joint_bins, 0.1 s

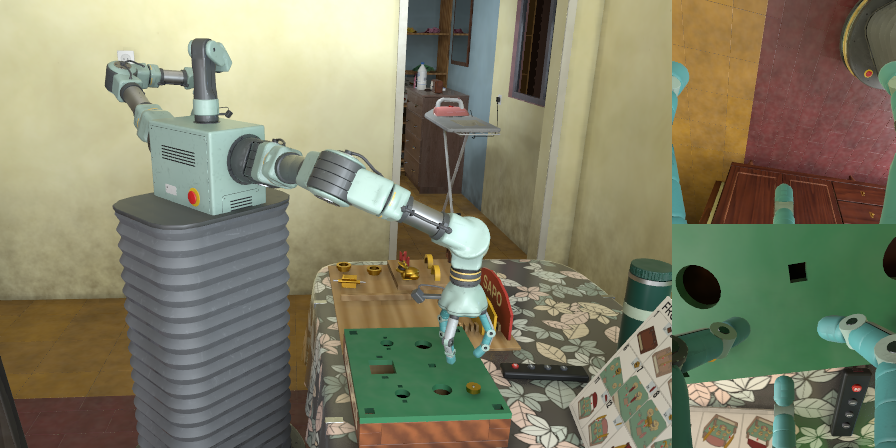R joints 68 116 -99 80 -95 75 110, 84 -747 125, -1 0 -100, 99 15 -1, 58, tips 0 -37 146, 33 18 147, -32 19 147. L joints -5 115 6 103 -97 102 -107, 360 502 338, 0 0 -100, 0 -100 0, 142, tips 0 82 147, 71 -41 147, -71 -41 147. Torso joints 368. Base. Camera -886 -1298 737, 70 65 -30, 68 -73 1

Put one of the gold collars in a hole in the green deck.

124 127 133 146 120 125 136 105 128 128 128 128 128 128 128 128 128 128 128 128 128 128 128 128 255 128 128 128 128 128 128 128 128 128 128 128 128 128
